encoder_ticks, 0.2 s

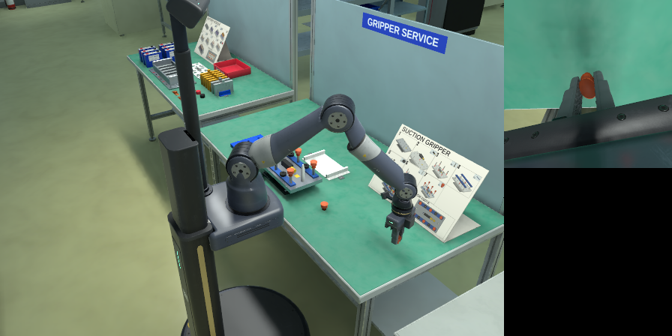R joints 40 62 71 0 47 34, 468 -344 63, 0 0 -100, 96 27 0, 19. Torso joints 582. Base. Camera -483 -1179 1140, 37 76 -54, 88 -46 -5
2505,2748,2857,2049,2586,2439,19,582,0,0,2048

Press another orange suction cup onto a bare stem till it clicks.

2471,2668,2954,2050,2572,2473,0,582,0,0,2048
